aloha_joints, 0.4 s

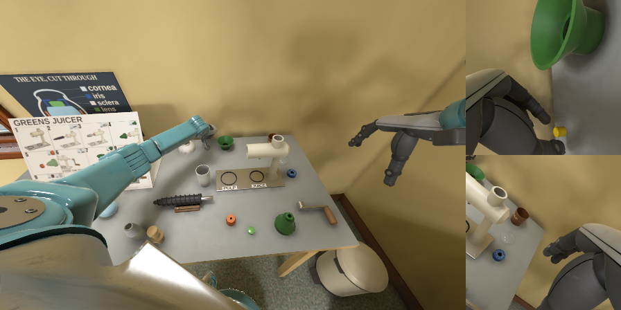R joints 108 45 -85 113 -101 71 -137, 487 -123 295, 0 0 -100, 87 49 0, 96, tips 15 -12 123, 21 106 124, 4 106 125. L joints 53 41 -46 61 24 -47 0, 645 470 24, 12 53 -84, -98 22 0, 14, tips 15 -27 125, 15 -67 125, 6 -44 75. Torso joints 345. Base. Camera 128 38 545, 63 33 -70, 46 -89 0
[0.925, 0.712, -0.809, 1.061, 0.425, -0.823, -0.002, 0.14, 0.015, -0.027, 0.125, 0.015, -0.067, 0.125, 0.006, -0.044, 0.075, 1.890, 0.788, -1.482, 1.978, -1.754, 1.243, -2.397, 1.00, 0.015, -0.012, 0.123, 0.021, 0.106, 0.124, 0.004, 0.106, 0.125, 0.345, 0.000, 0.000, 0.000]

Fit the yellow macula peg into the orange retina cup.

[0.916, 0.694, -0.809, 1.024, 0.410, -0.791, 0.006, 0.14, 0.015, -0.027, 0.124, 0.015, -0.068, 0.126, 0.006, -0.044, 0.075, 1.889, 0.787, -1.482, 1.977, -1.754, 1.243, -2.397, 1.00, 0.015, -0.012, 0.123, 0.021, 0.106, 0.124, 0.004, 0.106, 0.125, 0.345, 0.000, 0.000, 0.000]
